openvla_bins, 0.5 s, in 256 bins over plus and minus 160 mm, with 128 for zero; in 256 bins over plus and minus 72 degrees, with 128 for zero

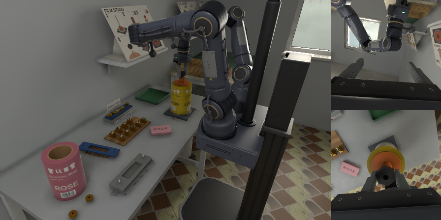R 99 -215 1277, -1 88 48, 73 -32 61, 44. L 23 -371 1023, 60 -32 74, -80 -22 56, 110. Base. Camera 689, 2 -88 -48

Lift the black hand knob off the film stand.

130 108 120 128 128 129 79 128 128 128 128 128 128 255 128 128 128
